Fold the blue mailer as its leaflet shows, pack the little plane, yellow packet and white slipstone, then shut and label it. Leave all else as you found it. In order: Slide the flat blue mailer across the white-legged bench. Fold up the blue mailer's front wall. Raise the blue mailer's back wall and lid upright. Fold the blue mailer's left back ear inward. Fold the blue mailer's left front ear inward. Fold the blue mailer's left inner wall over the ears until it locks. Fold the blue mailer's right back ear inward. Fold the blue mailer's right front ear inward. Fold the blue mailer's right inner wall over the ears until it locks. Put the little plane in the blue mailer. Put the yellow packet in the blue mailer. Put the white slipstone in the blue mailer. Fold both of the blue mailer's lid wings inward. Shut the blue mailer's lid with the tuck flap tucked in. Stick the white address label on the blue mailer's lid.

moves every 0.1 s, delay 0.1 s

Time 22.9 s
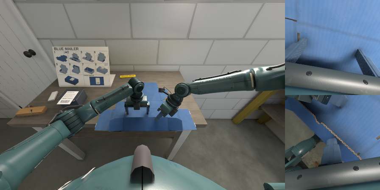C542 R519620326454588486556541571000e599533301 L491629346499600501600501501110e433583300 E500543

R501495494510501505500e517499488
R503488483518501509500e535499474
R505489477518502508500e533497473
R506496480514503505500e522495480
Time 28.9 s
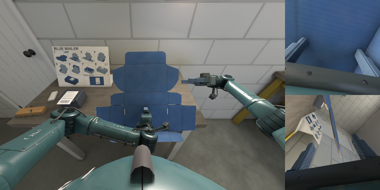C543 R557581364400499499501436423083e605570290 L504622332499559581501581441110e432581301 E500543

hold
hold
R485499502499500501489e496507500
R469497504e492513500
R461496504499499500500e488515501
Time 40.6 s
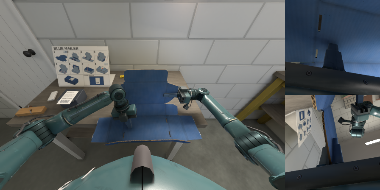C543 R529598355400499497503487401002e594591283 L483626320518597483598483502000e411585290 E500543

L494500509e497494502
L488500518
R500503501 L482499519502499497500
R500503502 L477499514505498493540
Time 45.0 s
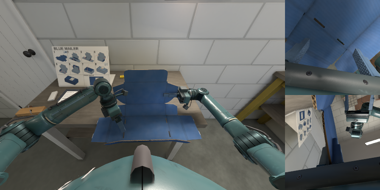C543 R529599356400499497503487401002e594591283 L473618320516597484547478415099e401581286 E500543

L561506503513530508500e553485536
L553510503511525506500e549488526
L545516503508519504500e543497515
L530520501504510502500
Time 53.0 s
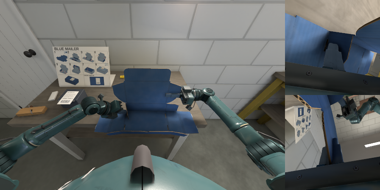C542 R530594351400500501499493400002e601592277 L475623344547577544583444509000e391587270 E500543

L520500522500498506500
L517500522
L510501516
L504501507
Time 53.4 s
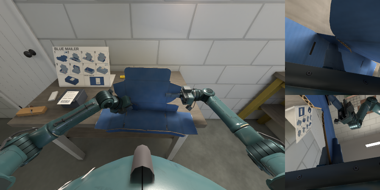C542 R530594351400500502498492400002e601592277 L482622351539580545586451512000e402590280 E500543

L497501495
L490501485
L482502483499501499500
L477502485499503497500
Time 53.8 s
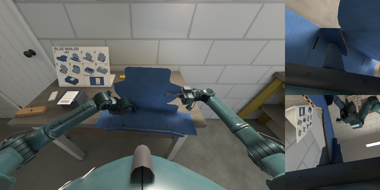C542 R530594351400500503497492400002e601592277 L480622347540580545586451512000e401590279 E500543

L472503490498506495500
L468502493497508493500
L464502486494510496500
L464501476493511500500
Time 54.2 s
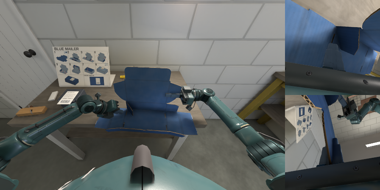C542 R530594351400500502498492400002e601592277 L467622342550578539583444506000e389585269 E500543

L476500481494508502500
L492501493497503501500
hold
hold
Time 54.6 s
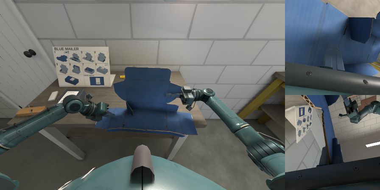C542 R530594351400500502498492400002e601592277 L459622335552580529584445501000e381578263 E500543

L485502485495505503500
L472502467491510505500
L473502455489511506500
L484504450488510507500
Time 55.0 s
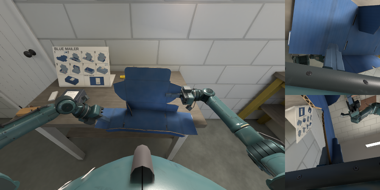C542 R530594351400500502498492400002e601592277 L452622325550584518586449498000e377573260 E500543

L494504449488508507500
L504505451489506506500
L521506468493504505500
L533506490496502502500
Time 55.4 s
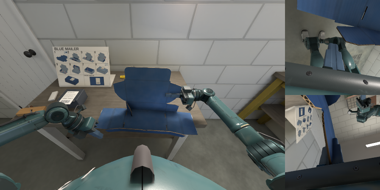C542 R530594351400500502498492400002e601592277 L451623304543590500590457496000e373567254 E500543

L526505516
L510504534
L503504543
L506504543500500501500
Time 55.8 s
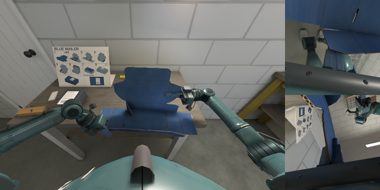C542 R530594351400500502498492400002e601592277 L459625312543590498590457496000e379576262 E500543

L516503538499500503500
L526502532498501506500
L534504520494502512500
L537504511490503519500
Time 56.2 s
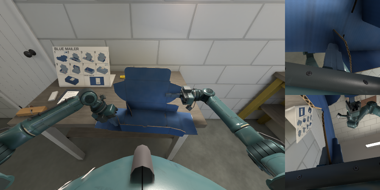C542 R530594351400500502498492400002e601592277 L467625326537593495593463496000e390581275 E500543

L533503499490503517500
L527502490493502511500
L518503483496501505500
L513502481
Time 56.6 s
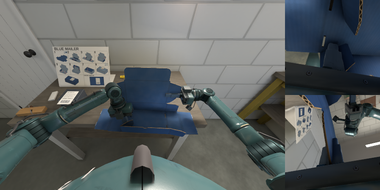C542 R530594351400500502498492400002e601592277 L479626324517597482598482496000e408583291 E500543

L507502487
L502501497
L496501511
L491501520500500499500
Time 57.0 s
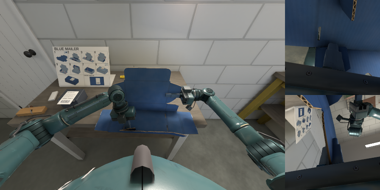C542 R530594351400501501499492400002e601592277 L481626319517597482598482496000e410584291 E500543

R500526498 L484501521502499497500e487492498
R500526499 L478500517504499493540
L471499512506497489540
L468499506506493486540
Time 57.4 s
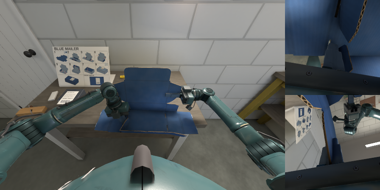C542 R530593351400501501499492400002e601592277 L474625326524596486597476496003e404581289 E500543

L465499500501485485540
L465498495494477486540
L466498493490473487537
L467498493489472487500
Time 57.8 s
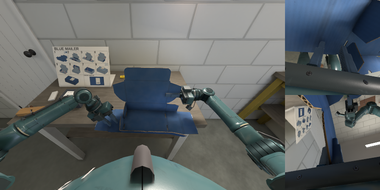C542 R530594351400501501499492400002e601592277 L458624325545589495588457521039e388580273 E500543

L467498493489472487500
L467498493489472487500
L467498493489472486500
L467498493489472486500
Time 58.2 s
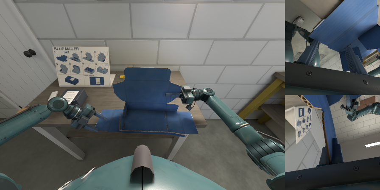C542 R530594351400501501499492400002e601592277 L444623321562578505561448560062e376573256 E500543

L468498493489473487500
L468498493489473487500
L469498493490473487500
L470499494490474488500
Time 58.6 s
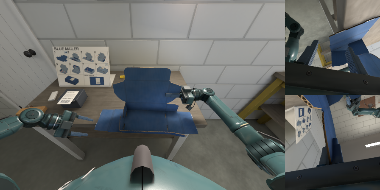C542 R530594351400501501499492400002e601592277 L430621317571567522521450584062e368557242 E500543

L480500497493483492500
L492501500497493497500
hold
L502501502
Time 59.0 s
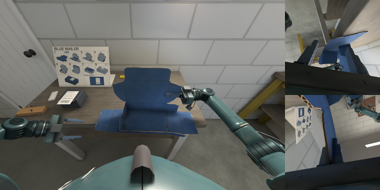C542 R530594351400501501499492400002e601592277 L423621315571562532499455589062e366543239 E500543

hold
hold
L501523503501499499503
L502545503503497498500
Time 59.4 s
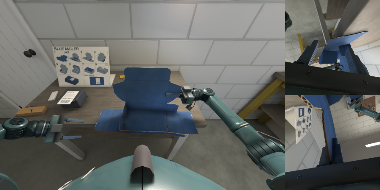C542 R530594351400501501499492400002e601592277 L423621315571562532499455589063e366543239 E500543

L506555502504496498500e507548497
L511549503504497499500
L523532503503498500500
L533514502501499500509
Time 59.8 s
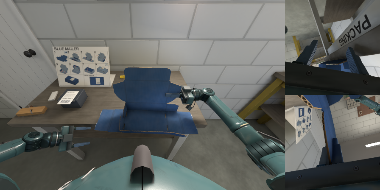C542 R530594351400501501499492400002e601592277 L427642315572558539494450586065e369562238 E500543

L530494501499500501500
L520480501497501501500
L510472501497502501500
L506468501497503502519
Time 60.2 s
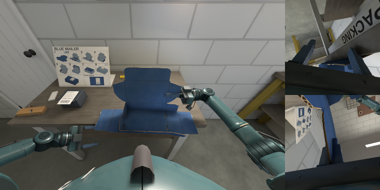C542 R530594351400501501499492400002e601592277 L437637315571559537495451587074e369562241 E500543

L510466504495503502500
L516467507494503502518
L523469508494502502500
L527472507495502501500
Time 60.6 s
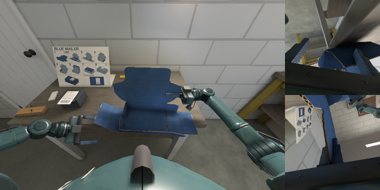C542 R530594351400500502498492400002e601592277 L442624317571563531499456590101e368556242 E500543

L532476506496502500500
L535480505
L536484503500501498500
L536488502502501496500
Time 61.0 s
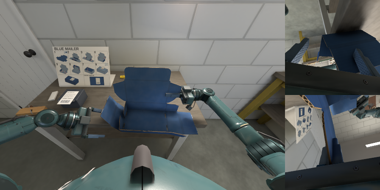C542 R530594351400500502498492400002e601592277 L455613319571564528500460592101e369559247 E500543

L534493501503500495500
L533495501504499496500
L530497502504499497500
L527498502505499498479
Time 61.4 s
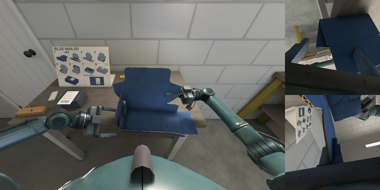C542 R530594351400501502498492400002e601592277 L469610318575559532497455589101e372567252 E500543

L518500506508499497500
L509501508511500496500
L503503510512501496500
L502503510511501497500
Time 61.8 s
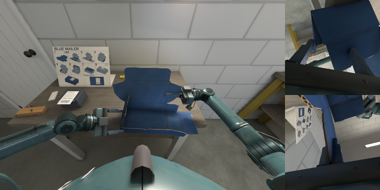C542 R530594351400501501499492400002e601592277 L476609320577550539494444582080e375572254 E500543

L502503508507500498500
L503503505502500501491
L509507502497500511500
L514512502494500522491
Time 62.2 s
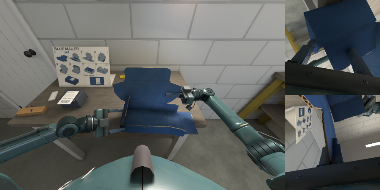C542 R530594351400501501498492400002e601592277 L476610322578546543495437578072e375574253 E500543

L514514503491497529500
L512515504489494531500
L510516503487493532500
L508516502486493532518
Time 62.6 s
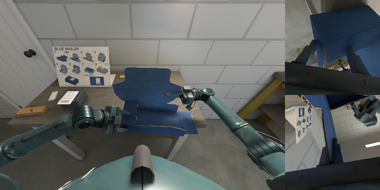C542 R530594351400501501498492400002e601592277 L482614322550578538513450586067e386584266 E500543

L502514500483498530500
L495511497480505526531
L488508498482514520500
L486506500486522514504
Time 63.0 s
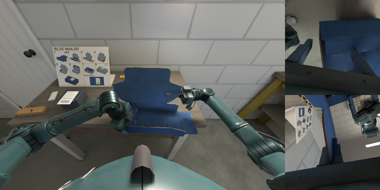C542 R530594351400501502498492400002e601592277 L482618321515597517528479594091e405586286 E500543

L484504503490528509500
L484503504493531506500
L485503507496531505500
L488503511498531504464
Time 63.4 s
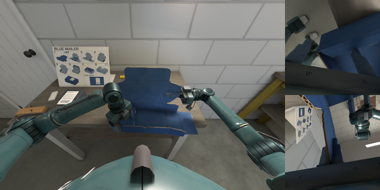C542 R530594351400501502498492400002e601592277 L476618321507600502565494576091e406581291 E500543

L492503514501531503500
L494503514503531502500
L497503514508530503500e496489504
L501503513513528503500
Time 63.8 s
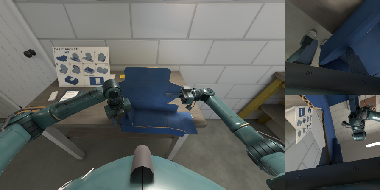C542 R530594351400501502498492400002e601592277 L473618326504600502592495539060e405577293 E500543

L503503513516526502500
L505503513517526502500
L505502510512519501500
L503502506505508501500
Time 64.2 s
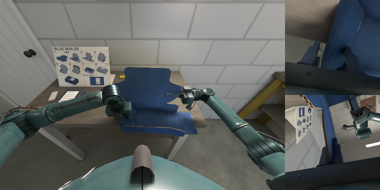C542 R530594351400501502498492400002e601592277 L475619331506597524600494500055e402574293 E500543

L501502503
hold
L500502502500500500485
L502503509504500500500
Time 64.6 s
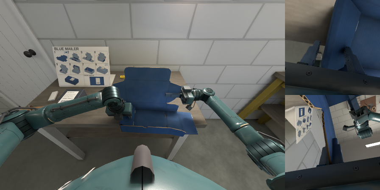C542 R530594351400501502498492400002e601592277 L475619331506596526600495497055e402574293 E500543

L505505519509499501486
L504509525511499502500
L501514526511499504500
L499517525510500503500
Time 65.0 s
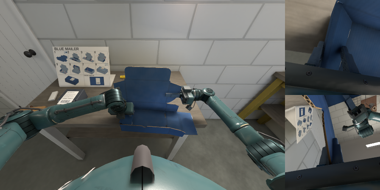C542 R530594351400500502498492400002e601592277 L476620338504592538600497497038e403575293 E500543

R499526497 L498516523508500502493
L497512517
L499508509502500500485
L498504504
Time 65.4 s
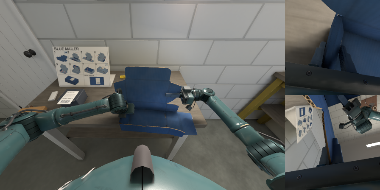C542 R530594351400500503497492400002e601592277 L475625345502589546600500496029e405577293 E500543

L497504503500499500490
L499503503499499501491
L498502503499500501491
L501502503499500500494
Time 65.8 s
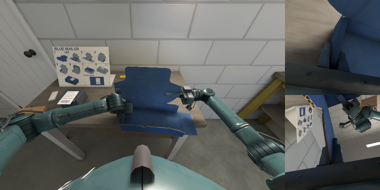C542 R530594351400500503497492400002e601592277 L473625345502588547600500496010e403577292 E500543

L502502502500499500495
L502500503500499500495
L502498503499498500495e501496503
L502497503
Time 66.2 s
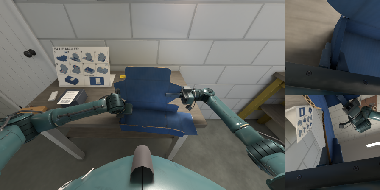C542 R530594351400500503497492400002e601592277 L473625345502588547600501495009e403576292 E500543

hold
hold
R498519497497498496506 L502503504501498498506
R498513497 L502508504
R499510497497499497506 L502512503500497499500
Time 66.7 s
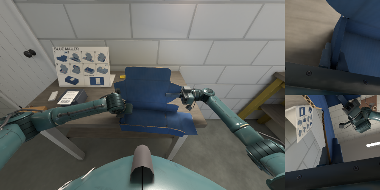C542 R530594351400501503497492400003e601592277 L473625345502589546600500495009e403576292 E500543

L502517502499498500506
L502522502499498499500
L501525501499498499506
L501522500
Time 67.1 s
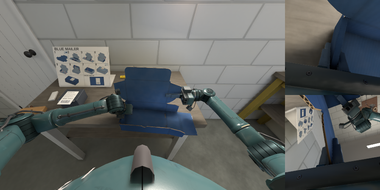C542 R530594351400502503497492400003e602592276 L473627346502588548600500495010e403577292 E500543

L501520500
hold
hold
hold
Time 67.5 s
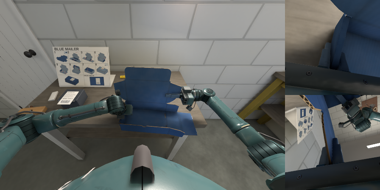C542 R530594351400502503497492400003e601592276 L473628346502588547600500496010e403577291 E500543

hold
hold
R499505498501498498490 L502516500499499500505
R500501497504498498517 L502514500
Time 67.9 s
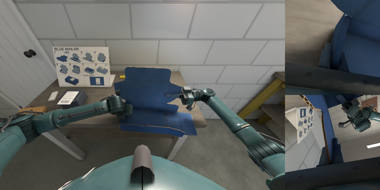C542 R530594351400502503497492400003e601592276 L473628346502588547600500496010e403577291 E500543

R500500497503498498500 L502513500
hold
L501513500
R505502501
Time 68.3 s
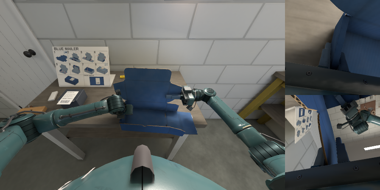C542 R530594349400503502498496400020e602592275 L473628345501588547600501496010e403577291 E500543

R525501501
R547500501
R559500500501500499500
R556501500505499498480e515485500
